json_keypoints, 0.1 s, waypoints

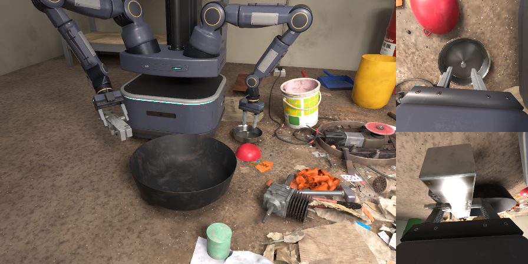R 387 -139 191, 41 49 -77, -77 64 0, 81. L 49 387 83, 0 0 -100, -42 -91 0, 45. Camera 1341 425 695, -86 -20 -46, -23 97 1
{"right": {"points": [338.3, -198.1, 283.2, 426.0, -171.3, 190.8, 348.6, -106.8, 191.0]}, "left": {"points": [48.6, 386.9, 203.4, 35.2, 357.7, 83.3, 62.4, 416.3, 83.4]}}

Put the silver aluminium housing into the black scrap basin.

{"right": {"points": [360.5, -131.2, 299.6, 444.6, -101.7, 207.3, 375.2, -42.8, 207.7]}, "left": {"points": [49.8, 395.0, 269.7, 35.6, 365.5, 149.9, 62.8, 424.1, 149.6]}}
